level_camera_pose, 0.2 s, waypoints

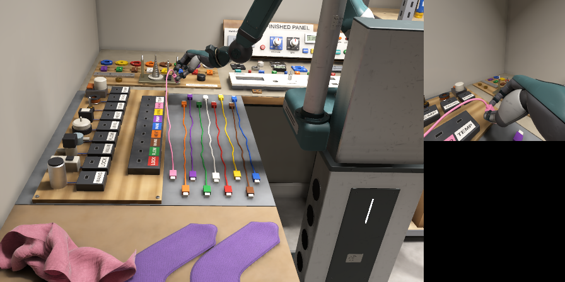R -86 498 1320, -69 71 -16, -43 -22 88, 6, tips 15 32 125, 16 60 126, 6 45 64. Base. Camera 608, 3 49 87, 100 -6 0
R478624580431571484457478588006t500500500i500500500m500500500 B500500500

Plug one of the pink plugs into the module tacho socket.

R478623578421559480467488594000t501508498i501491497
